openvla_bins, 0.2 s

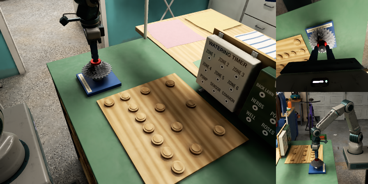R -171 -149 845, -2 75 67, -33 -63 70, 27. Base. Camera 1461, 1 -74 -67

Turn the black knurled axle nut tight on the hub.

129 128 128 127 189 183 1 128 128 128
